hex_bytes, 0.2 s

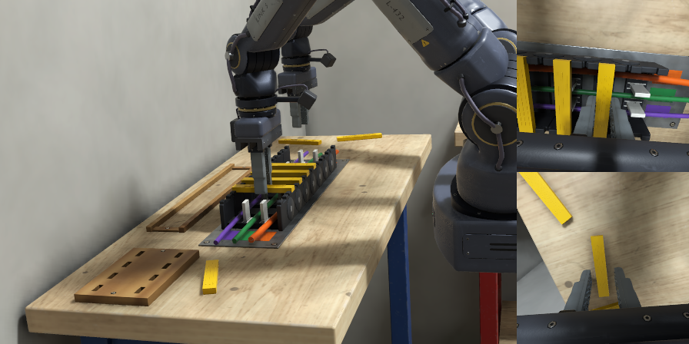R 69 364 1862, 0 100 0, -50 0 -87, 29. L -22 361 1313, -1 100 0, -31 0 -95, 17. Base. Camera 421, -2 25 97, 100 8 0

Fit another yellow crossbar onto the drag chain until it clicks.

800800800800800800BCC80B7FE84B800800800FFF800800800
